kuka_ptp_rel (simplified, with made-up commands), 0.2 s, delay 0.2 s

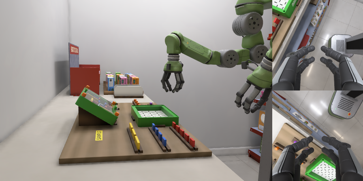R joints 20 -22 91 44 119 149 -10, 460 -335 115, 0 0 -100, -34 94 0, 23, tips 18 -20 147, 18 19 146, -18 19 147, -18 -19 147. L joints 2 -26 96 36 75 -134 56, 484 104 115, 1 -42 -91, -100 -1 0, 15, tips 18 16 146, 18 -15 146, -18 -15 147, -18 16 147. Torso joints 757. Base. Camera 1202 569 277, -50 -86 -15, -87 50 2

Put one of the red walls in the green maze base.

R: PTP_REL {A1 -0.26, A2 0.92, A3 -0.62, A4 -0.50, A5 0.00, A6 -0.12, A7 0.32}
R: GRIP(23.4)
L: PTP_REL {A1 0.09, A2 1.11, A3 -0.71, A4 -0.66, A5 -0.03, A6 0.09, A7 -0.17}
L: GRIP(15.1)
SET_base({forward 19.3, left 7.0, turn_left -2.20})
